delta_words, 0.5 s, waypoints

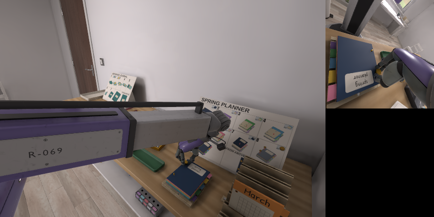R 104 463 511, -3 99 10, -100 -2 -7, 13, tips 15 33 121, 23 60 122, 6 62 123, -8 28 68, -16 30 59. Base. Camera 517, 0 38 92, 100 -1 0

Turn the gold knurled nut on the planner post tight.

R left 2 cw 57 close 13t501514495i499494498m500492497r500500496l500501499
